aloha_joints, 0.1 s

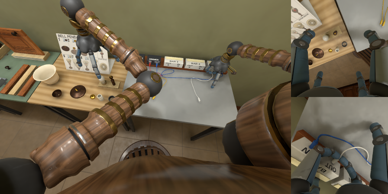R joints 78 86 -116 86 82 -57 -59, 625 -668 38, 14 -5 -99, 32 95 0, 1, tips 0 -10 163, 125 0 173, 2 11 162, -128 0 171. L joints -53 69 69 107 -74 -116 44, 656 166 288, 0 0 -100, 0 -100 0, 195, tips 0 110 179, 110 0 179, 0 -110 179, -110 0 179. Torso joints 422. Base. Camera 98 -17 798, 47 -8 -88, -18 -98 0
[-0.932, 1.202, 1.198, 1.872, -1.296, -2.017, 0.764, 1.00, 0.000, 0.110, 0.179, 0.110, 0.000, 0.179, 0.000, -0.110, 0.179, -0.110, 0.000, 0.179, 1.361, 1.504, -2.019, 1.498, 1.437, -0.986, -1.036, 0.01, 0.000, -0.010, 0.163, 0.125, 0.000, 0.173, 0.002, 0.011, 0.162, -0.128, 0.000, 0.171, 0.422, 0.000, 0.000, 0.000]

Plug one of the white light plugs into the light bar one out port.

[-0.931, 1.202, 1.198, 1.869, -1.295, -2.016, 0.766, 1.00, 0.000, 0.110, 0.179, 0.110, 0.000, 0.179, 0.000, -0.110, 0.179, -0.110, 0.000, 0.179, 1.354, 1.501, -2.010, 1.484, 1.440, -0.982, -1.044, 0.00, 0.000, -0.006, 0.160, 0.117, 0.000, 0.177, 0.000, 0.005, 0.159, -0.119, 0.000, 0.176, 0.423, 0.000, 0.000, 0.000]
